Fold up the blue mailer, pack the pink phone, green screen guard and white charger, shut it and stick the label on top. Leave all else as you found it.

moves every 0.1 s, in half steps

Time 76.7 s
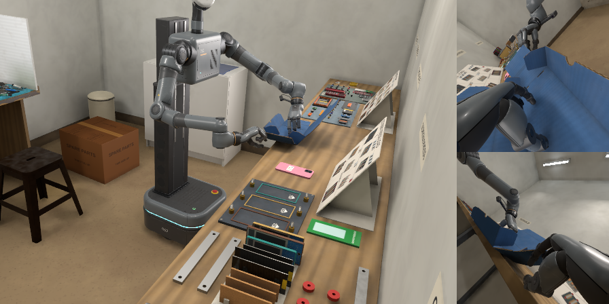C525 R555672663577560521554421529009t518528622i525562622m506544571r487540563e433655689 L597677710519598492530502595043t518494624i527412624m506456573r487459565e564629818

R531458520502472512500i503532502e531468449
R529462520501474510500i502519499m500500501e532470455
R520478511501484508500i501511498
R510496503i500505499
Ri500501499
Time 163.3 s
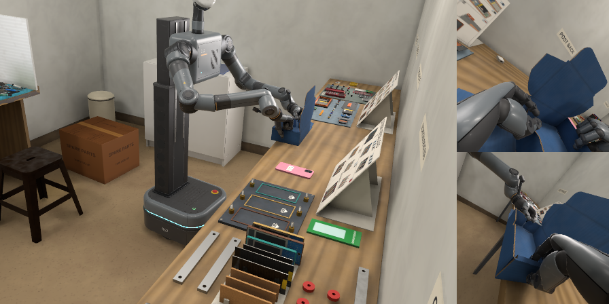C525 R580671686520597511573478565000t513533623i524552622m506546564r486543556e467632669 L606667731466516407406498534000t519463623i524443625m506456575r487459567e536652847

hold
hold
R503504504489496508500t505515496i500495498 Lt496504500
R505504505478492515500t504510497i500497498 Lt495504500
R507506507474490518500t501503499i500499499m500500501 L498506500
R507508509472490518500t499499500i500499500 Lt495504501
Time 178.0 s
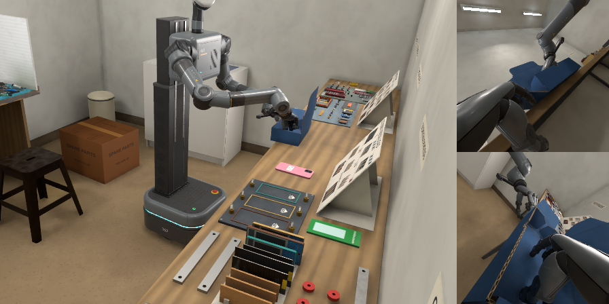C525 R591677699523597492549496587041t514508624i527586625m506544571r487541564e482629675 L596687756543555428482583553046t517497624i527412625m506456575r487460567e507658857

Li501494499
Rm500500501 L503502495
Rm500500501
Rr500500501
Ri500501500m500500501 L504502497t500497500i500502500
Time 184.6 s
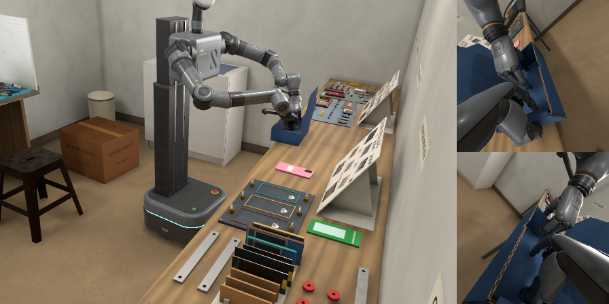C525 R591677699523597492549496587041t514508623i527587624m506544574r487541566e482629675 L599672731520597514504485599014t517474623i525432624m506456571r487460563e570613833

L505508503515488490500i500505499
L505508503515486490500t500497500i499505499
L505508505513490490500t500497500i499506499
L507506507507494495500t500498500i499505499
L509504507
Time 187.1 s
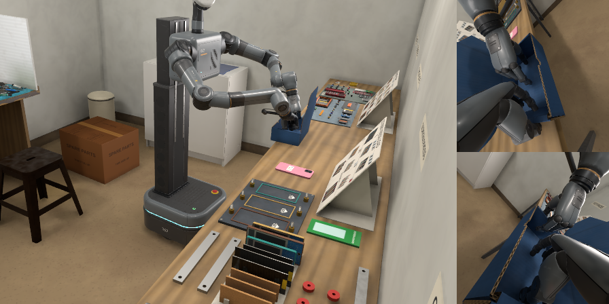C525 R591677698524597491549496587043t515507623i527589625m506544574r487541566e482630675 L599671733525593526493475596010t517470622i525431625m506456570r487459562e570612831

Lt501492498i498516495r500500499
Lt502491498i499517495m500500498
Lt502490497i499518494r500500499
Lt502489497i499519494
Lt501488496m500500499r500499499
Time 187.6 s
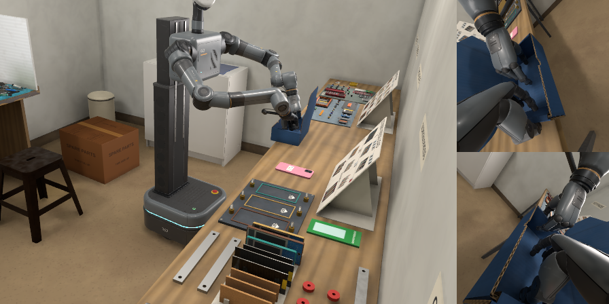C525 R591677698524597491549496587042t514507623i527589624m506544574r487541566e482630675 L599671733525593526493475596008t517469622i525432625m506456568r487459561e570612831

Lt501487496i498520493
Lt502485495i498522492m500500499r500500499
Lt502484495i498523492r500500499
hold
Lt502482494i498523492m500500499r500500499
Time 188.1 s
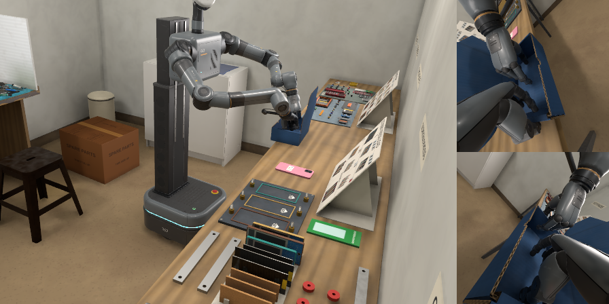C525 R591677698524597491549496587042t514507623i527589624m506544574r487541566e482630675 L599671733525593526493475596005t517467622i525436624m506456567r487458559e570612831

L504496499t502481493i498523491
Lt502480492i498522491m500499498r500499499
R495524495500498502500 L504494497t502479492i498521491r500499499
L504494497t503479492i499519492r500499499
Lt503478491i498520491m500500499r500500499
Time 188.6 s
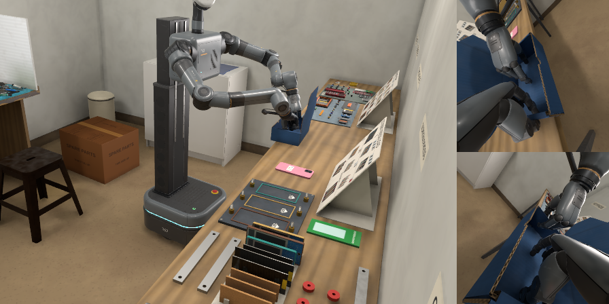C525 R591677698524597491549496587043t515507623i527589624m506544574r487541566e482630675 L599670734525593527493474596000t517463621i524442623m506455565r486457558e570612832

Lt503477490i498522490r500500499
Li498524489
hold
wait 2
L506500499489502508500
L506500501476502514500
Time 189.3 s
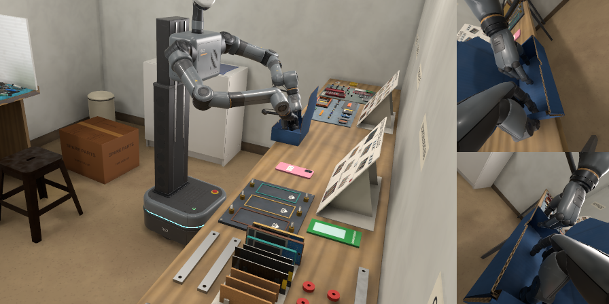C525 R591677698524597491549496587042t515508623i527589624m506544574r487541566e482630675 L600670734522595520494481598000t517463622i524443624m506455564r486457557e570612833

L507500503470502516500i498522489m500500499r500500499
L507500503470504516500t503476490i498523489
L506500501470504514500
L506502501470502514500
L507504503470502516500
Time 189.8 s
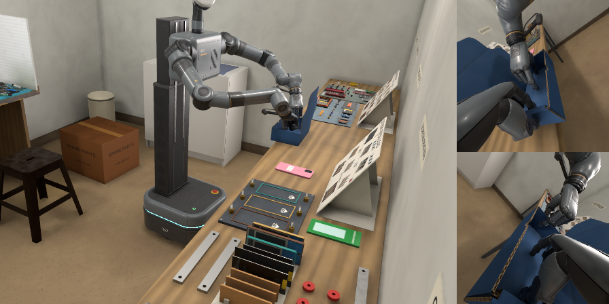C525 R591677698524597491549496587042t515507623i527589624m506544574r487541566e482630675 L600671734509599492498508600000t516461622i524444624m506455563r486457556e566615844

L508506503470502516500
L508512501479502511500
R497524496 L508520501491500505500
L506528499497500505500
L506534499
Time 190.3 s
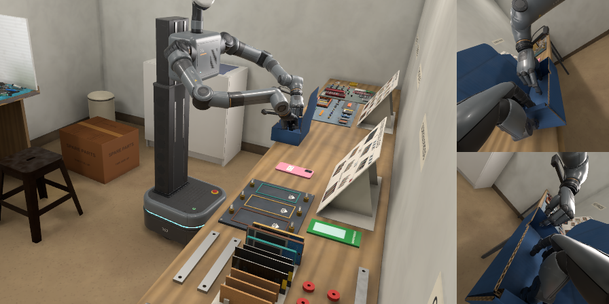C525 R590677698524597491548496587042t514507623i527589624m506544574r487541566e482630675 L600671734504598478499522598000t515461621i524444624m506454564r486457556e564617848

L506542499t505478491i498523488
L506546499
L506546499
hold
hold
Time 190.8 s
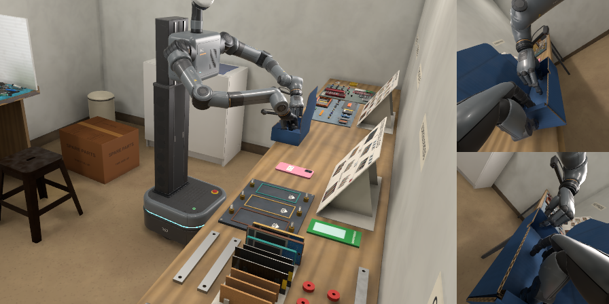C525 R590677699525597491549496587044t514506623i527589624m506544574r487541566e482630675 L600671734505597478499523597000t514462622i524445624m506454563r486457556e564617848

hold
hold
R505514491500500500500i500500501 L506534501t503488496i499512495m500501500
R507506491497502494500t502497501i500501501m500500501r500499501 L506520501t501500500i500501500m500500501
R513500492492502485500t502495500i500503500 L506508499t500501500i500499500
R516496498489500479500t501494500i501503500m500500501 L506494499t500502500i500499500
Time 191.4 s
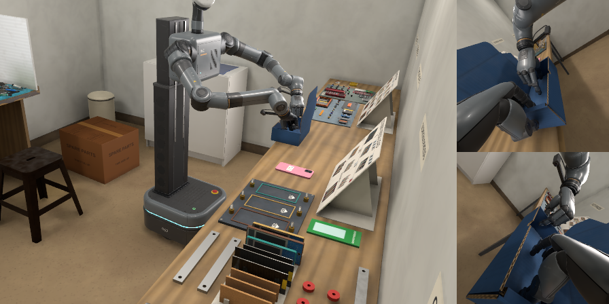C525 R591677697530595488549496587047t516503624i528590625m506544574r487540566e480631674 L601671734504598479499521598000t514463622i524443625m506454564r486457556e564617848

R519498505488500473500t500496500i500503500 L504468497t500502500i500499499e506478501
R522498511487500467500 L501440496t500503500i500498499r500500501
R520500513487500465500t500499500i500501500 L501430496t502510501i501490500m500501504r500501504
R522502511487500467500 L502434502t502516501i501484501m500501505r500503506
R523504509487500467500 L509436535494494501500t502519501i502481501m500500506r500503507
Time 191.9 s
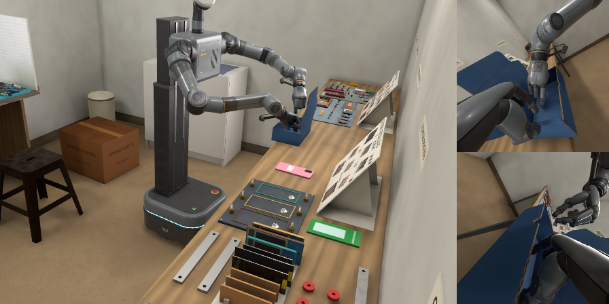C525 R598676699554581478548492587053t517499624i528593625m506544575r487540566e475636676 L602657733502598479498521598012t515473623i525434624m506455567r487459560e566610848

R524504511487498467500 L512438573488488502500t501520501i502481501m500500505r500501506
R520504513488498471500 L513440593486486500500t501517500i502484500m500501504r500500504
R521502509488500475500 L513438593486486500500m500502504r500499503
R522502497494500485500 L516438587486486500500
R527504488 L524436581488486502500r500500501e454432559
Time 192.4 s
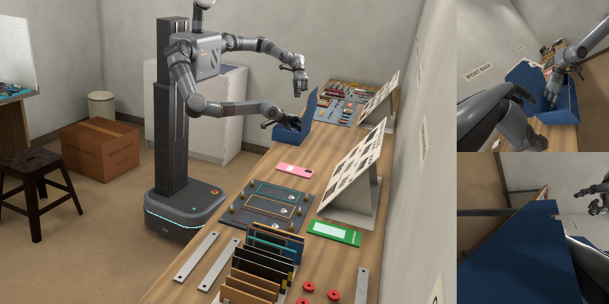C525 R604676701571564472545490589053t517499624i528594625m506544575r487540566e473642681 L605641753506595469487532594044t517495623i527413625m506456574r487460566e555597870

R544504480 L530436570494480503500m500500501e461426540
R559502475 L537434559503474504500
R566500470 L545436548509468507500
R570498468 L552434541513466506500
R570500470 L554434537515466506500
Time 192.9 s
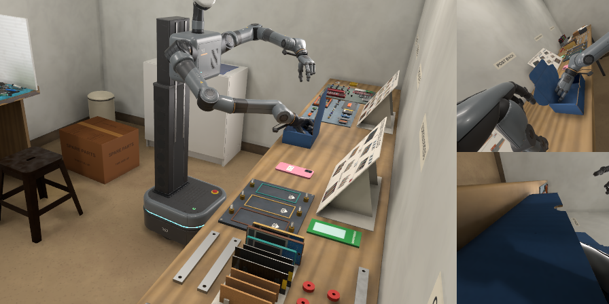C525 R620677694572564472545489589053t517499624i528594625m506544575r487540566e489631683 L617621771511596472462530588046t517496623i527412625m506456575r487460567e548581876

R566498470 L553432535513464506500
R551498477500498500500 L556432537513464506500
R538498482 L551436533513468506500
R528500486 L531460520508480503500
R515502494i500499500
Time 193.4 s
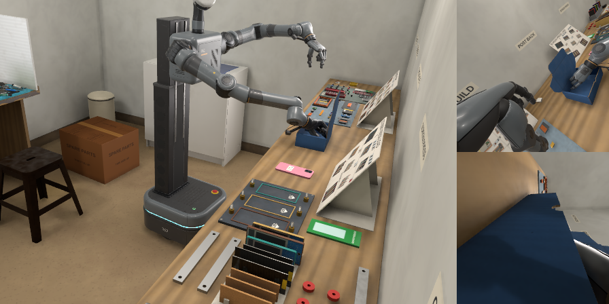C525 R633676689572563473544489589053t517499624i528594625m506544575r487540566e509618699 L629605780511598486437518576046t517496623i527412625m506456575r487460567e552580872

R502506502e525474531
hold
hold
hold
hold
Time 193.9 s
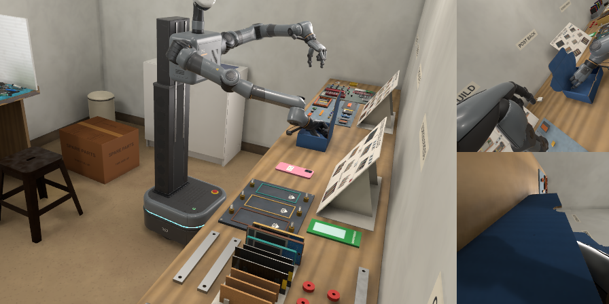C525 R634677688572563472544489589053t517499624i528593625m506544575r487540566e512615703 L629605780511598487437518575046t517496623i527412625m506456575r487460567e552580872

hold
hold
L498498502
hold
hold
L498500500
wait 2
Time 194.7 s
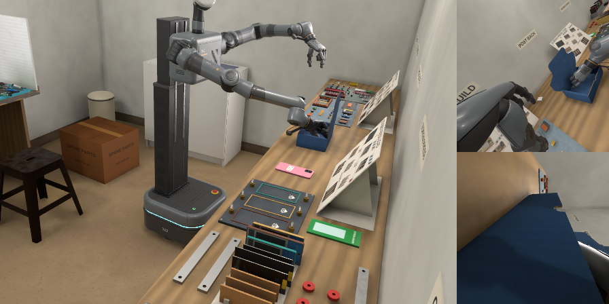C525 R634677688572564472544489589053t517499624i528593625m506544575r487540566e512615703 L629605781511598487437518575046t517496623i527412625m506456575r487460567e551580873

R503472490497502496500e473518451
R488474502500498500500e448528419
R471492520503494504500e449524424
R472472518e454508436
R478440513500498500500e458486435
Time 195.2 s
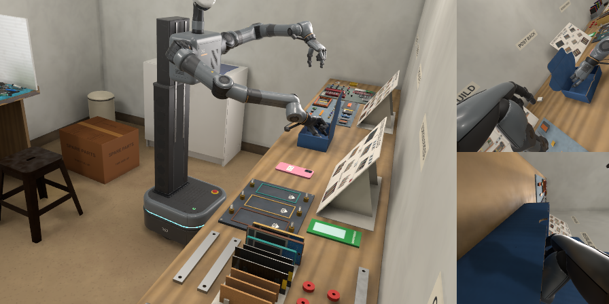C525 R631671690572564473543490590053t517499624i528593625m506544575r487540566e502619687 L629605780511598487437518575046t517496623i527412625m506456575r487460567e551580873

R475424510e463470437
R471420506
R456430490503500506500
R435450469509500519500
R421468453514500526500
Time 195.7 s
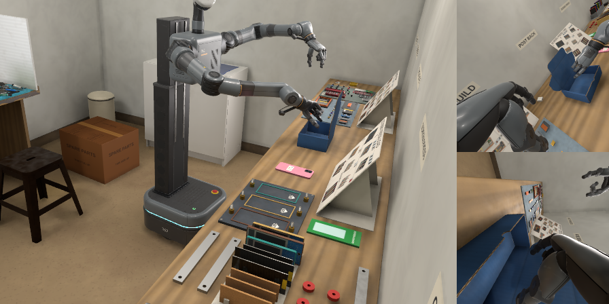C525 R620653688568569475543491590053t517499624i528593625m506544575r487540566e490610671 L629605781511598486437518575046t517496623i527412625m506456575r487460567e551580873

R413480446514500528500
R411486444512502529500
R413486444512502529500e447470465
R413488444514500528500e451470471
R413488444514500530500
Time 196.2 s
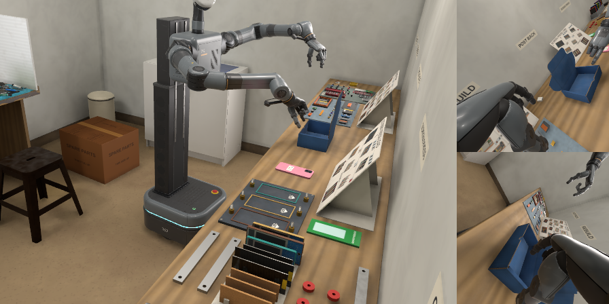C525 R595649673548586482547492588053t517499624i528593625m506544575r487540566e475603660 L629605781511598487437518575046t517496623i527412625m506456575r487460567e551580873

R415492441512500529500
R416498437512500525500
R418506435509500521500
R420510435509500519500e460488490
R422514432508502517500e462488491
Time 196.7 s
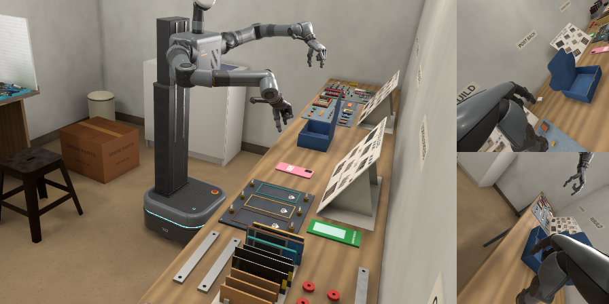C525 R572650656528595490549495587053t517499624i528593625m506544575r487540566e463599655 L629605780511598486437518575046t517496623i527412625m506456575r487460567e551580873

R421516430508502515500e465494493
R422518432506500515500e473494494
R424516432506500515500
R423516430506500515500
R424516432506500515500
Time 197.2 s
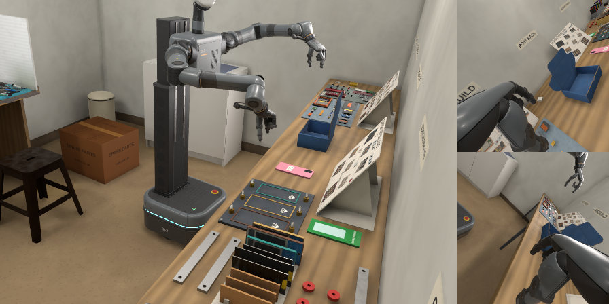C525 R550655638515599496550496587053t517499624i528593625m506544575r487540566e455598654 L629605781511598487437518575046t517496623i527412625m506456575r487460567e551580873

R424516432506500517500
R422518432506502517500
R443514452504502512500
R475506477
R497500496500498502500
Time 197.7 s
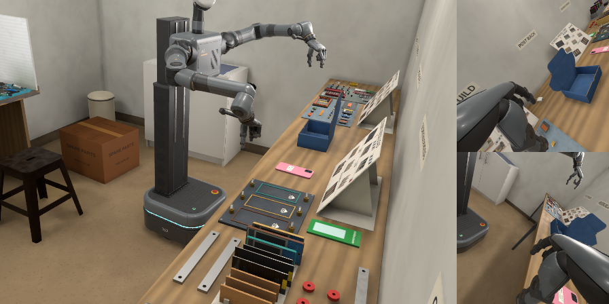C525 R534658624504600500551498586052t517499624i528593625m506544575r487540566e454599654 L629605780511598487437518575046t517496623i527412625m506456575r487460567e551580873

R502498502
hold
hold
hold
hold
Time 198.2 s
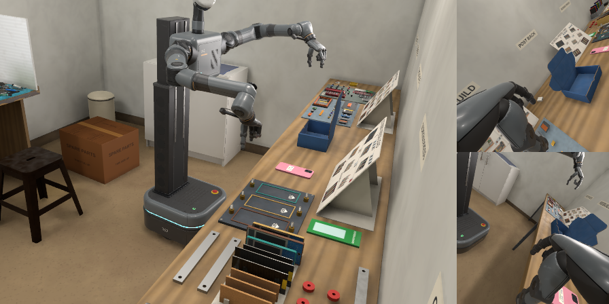C525 R534658624504600500550498586052t517499624i528593625m506544575r487540566e455599654 L629605780511598487437518575046t517496623i527412625m506456575r487460567e551580873

R498498500
R494496501
R494496501
Re496492501
hold
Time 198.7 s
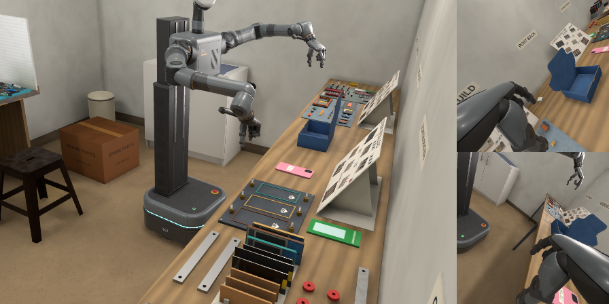C525 R533657624504600500550498586052t517499624i528593625m506544575r487540566e454598654 L629605780511598487437518575046t517496623i527412625m506456575r487460567e551580873

hold
hold
Ri500501500m500500501
Rt500497500i500505500m500502513
Rt500492499i501506500m500513534
Rt500489498i501511498m500543546
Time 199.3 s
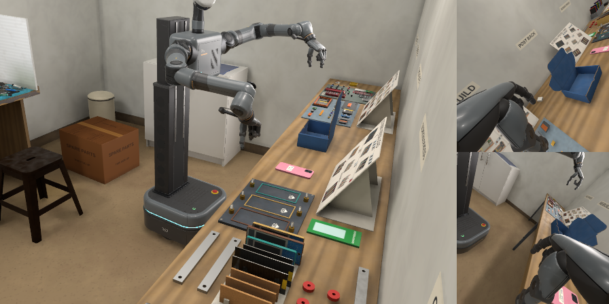C525 R533658624504600500550498586058t517496624i528597625m506545589r487540566e454598654 L629605780511598487437518575046t517496623i527412625m506456575r487460567e551579873

Ri501508499m500554536
Rt500494499i501507499m500549517
Rm500528502
Rm500513499
hold
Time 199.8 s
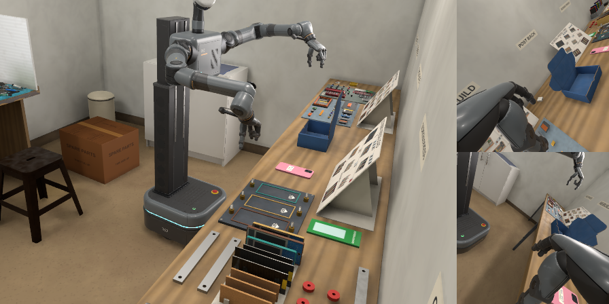C525 R533658624504600500550498586096t516487622i529605624m506604625r487540566e454598654 L629605781511598487437518575046t517496623i527412625m506456575r487460567e551579873

Rm500502500
hold
hold
B503500500
B512500502
B526500506
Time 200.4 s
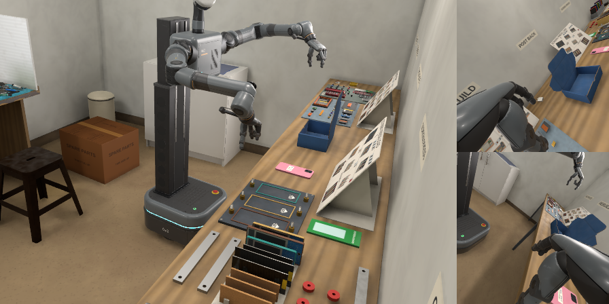C525 R534657624504600500550498586096t517487622i529605624m506607625r487540566e456598653 L629605780512598486437518575046t517496623i527412625m506456575r487460567e553579872

R506504497 B540500509
B550501512
B556501513
B558501512
B556500510
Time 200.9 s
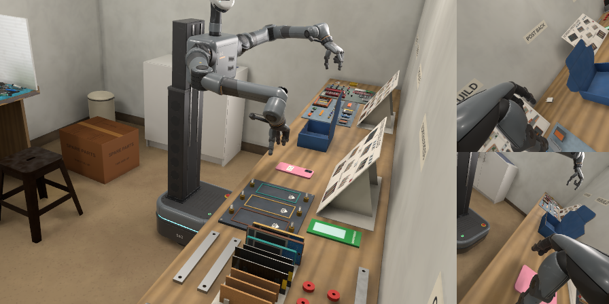C525 R566658614504600500547498588096t517487622i529605624m506607625r487540566e484598640 L655605774512598487433518573046t517496623i527412625m506456575r487460567e573579863

B550500509
B540500509
B527500507
B512500503
hold
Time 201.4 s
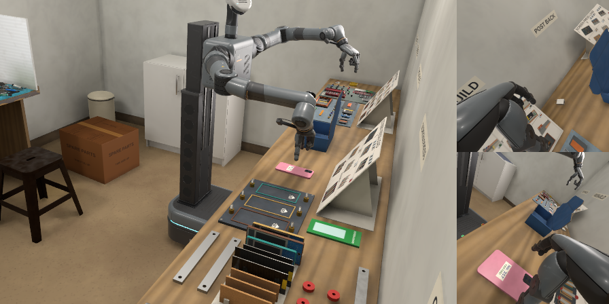C525 R587658607503600501544498590096t517487622i529605624m506607625r487540566e505598632 L672606770512599488432517571046t517496623i527412625m506456575r487460567e587579857

hold
hold
hold
hold
hold
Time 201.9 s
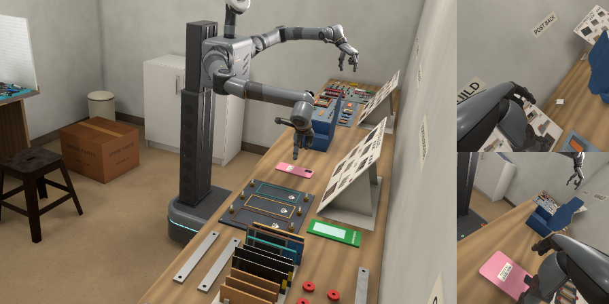C525 R586658607504600501544498590096t517487622i529605624m506607625r487540566e504598632 L671605770512598487432517571046t517496623i527412625m506456575r487460567e587579857

hold
R495536507t500502501i500498501m500498500
R495574509500502498500i500499500m500499500
R497584507t500506502i500497501m500497501r500500499
R500570502t500502501i500499500m500498500r500501500
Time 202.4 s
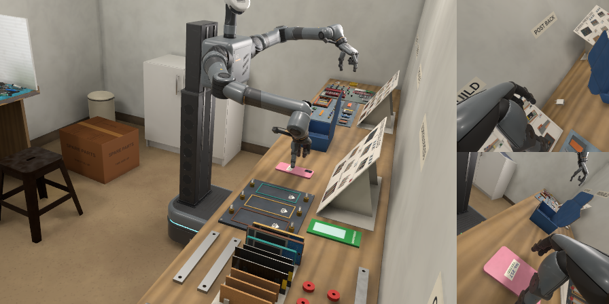C525 R585670609504600501545497589096t517489622i529603624m506606625r487540566e504603633 L671605770512598487432518571046t517496623i527412625m506456575r487460567e587579857

R500552502t500503501i500498501
R498538500t500506502i500496501m500497500r500500499
R500528500t500505501i500495500m500496500r500500501
R500522500t500509500i499490500m500491500
R500514500t500511500i499491499m500488500r500500501
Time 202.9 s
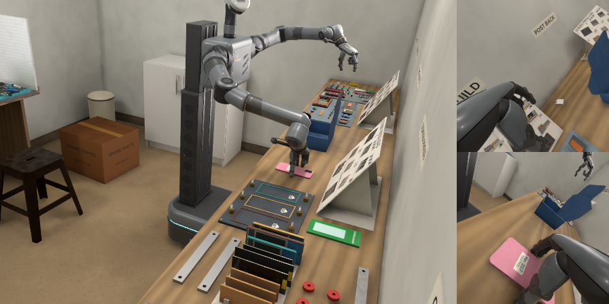C525 R585679609505600500545497589090t517493623i528597625m506601624r487540567e506607634 L670605770512598487432518571046t517496623i527412625m506456575r487460567e587579857

Rt500513500i499490499m500488500
R498514498500500502500t500514501i499488500m500488500
Rt501515500i500499500m500488500
R498516500t501508501i500498501m500497501
Ri500495501r500500499
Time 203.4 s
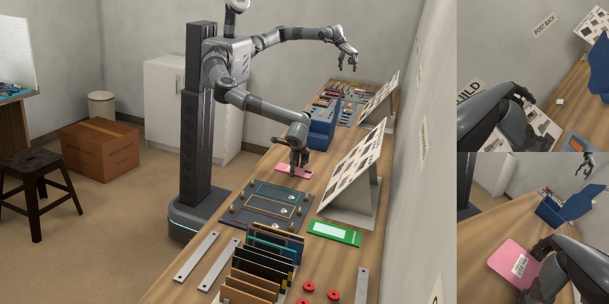C525 R585679609505600499546498589071t516501623i528590624m506587624r487540567e506607634 L670605770512598487432518571046t517496623i527412625m506456575r487460567e587579857

Rt501510501i499493500m500499500r500500497
hold
Rr500500497
Rt501511501m500498500r500500497
hold
Rr500500497
